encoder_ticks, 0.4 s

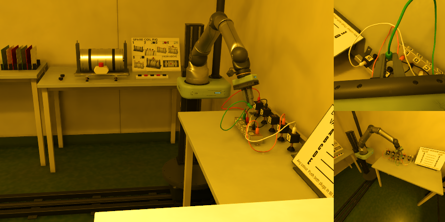R joints -9 42 -6 72 17 40 48, 760 89 1020, 43 16 -89, -71 -55 -44, 13. Torso joints 524. Base. Camera 2217 -485 1545, -93 12 -35, 12 99 2
1949,2526,1976,2872,2246,2505,2593,13,524,0,0,2048

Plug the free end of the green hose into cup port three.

2027,2456,2164,3023,2187,2372,2143,0,524,0,0,2048
